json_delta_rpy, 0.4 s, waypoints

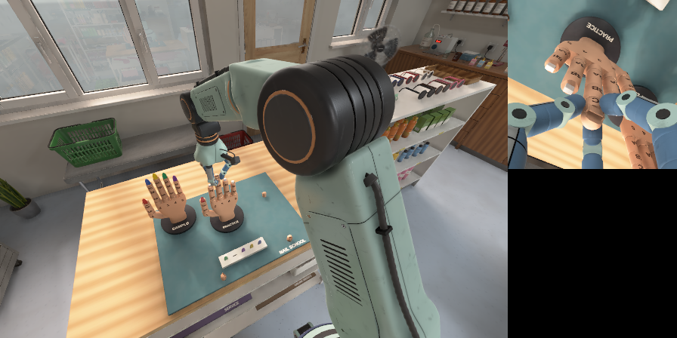R 513 79 247, 1 -2 -100, -1 100 -2, 13, tips 0 -15 146, 14 8 145, -11 7 146. Base. Camera 46 173 712, 66 -32 -68, -44 -90 0

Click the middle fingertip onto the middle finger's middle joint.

{"arm": {"position": {"x": -0.1, "y": -0.2, "z": -12.0}, "rotation": {"roll": 0.0, "pitch": 0.1, "yaw": 0.0}, "grip": 0.18, "thumb": {"thumb_x": 0.0, "thumb_y": 29.0, "thumb_z": -20.0}, "index": {"index_x": -33.6, "index_y": -20.0, "index_z": -29.1}, "middle": {"middle_x": 33.1, "middle_y": -19.5, "middle_z": -29.6}}}
